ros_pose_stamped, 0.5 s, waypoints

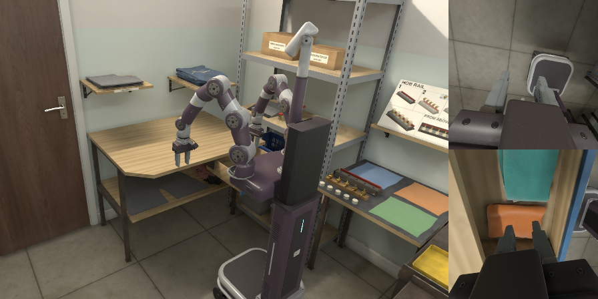R 426 -254 882, 0 1 -100, -98 -18 0, 30. L 353 331 950, 4 0 -100, 0 -100 0, 45. Base. Camera -908 1113 1744, 69 -58 -43, -62 -78 6
right_pose: {position: {x: 0.4263, y: -0.2542, z: 0.8817}, orientation: {x: -0.768, y: 0.641, z: 0.002, w: 0.003}}
right_gripper: {position: 0.0296}
left_pose: {position: {x: 0.3534, y: 0.3310, z: 0.9497}, orientation: {x: 1.000, y: -0.001, z: 0.021, w: 0.001}}
left_gripper: {position: 0.0447}
base: {forward: 0.0000, left: 0.0000, turn_left: 0.000}

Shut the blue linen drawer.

right_pose: {position: {x: 0.3938, y: -0.2574, z: 0.8759}, orientation: {x: -0.768, y: 0.640, z: -0.018, w: 0.018}}
right_gripper: {position: 0.0226}
left_pose: {position: {x: 0.3531, y: 0.3309, z: 0.9498}, orientation: {x: 1.000, y: -0.001, z: 0.021, w: 0.001}}
base: {forward: -0.0002, left: 0.0000, turn_left: 0.000}
